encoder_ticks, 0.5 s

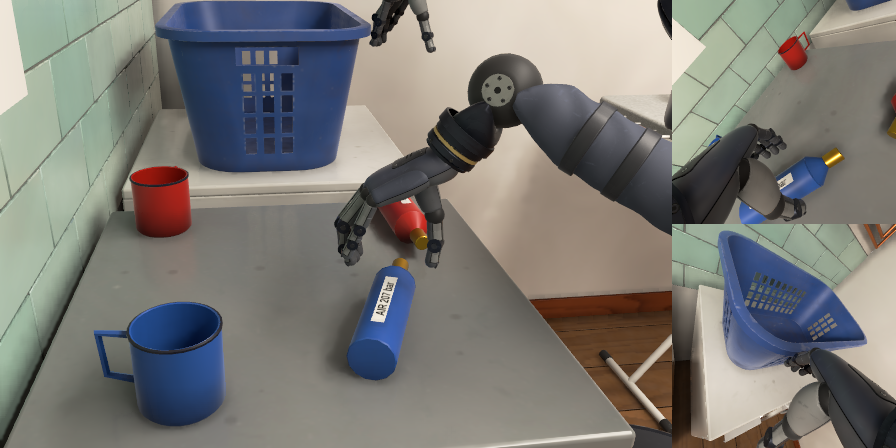R joints 107 6 -96 83 -109 80 -100, 587 71 241, 0 0 -100, 100 0 0, 96, tips 15 -12 123, 21 106 124, 4 106 125, -13 107 122, -28 104 102. L joints -42 41 58 129 51 -78 17, 302 534 81, -2 3 -100, -91 -41 0, 73, tips 15 -3 125, 21 -91 126, 4 -92 125, -12 -92 122, -28 -94 108. Torso joints 697. Camera -52 1119 413, 55 -73 -40, -80 -60 1
3267,2116,951,2990,810,2953,907,96,15,-12,123,21,106,124,4,106,125,-13,107,122,-28,104,102,1566,2513,2704,3516,2626,1157,2243,73,15,-3,125,21,-91,126,4,-92,125,-12,-92,122,-28,-94,108,697

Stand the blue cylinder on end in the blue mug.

3267,2116,951,2991,810,2954,907,96,15,-12,123,21,106,124,4,106,125,-13,107,122,-28,104,102,1566,2491,2667,3499,2596,1196,2228,74,15,-2,125,21,-91,126,4,-92,125,-12,-92,122,-27,-94,107,697
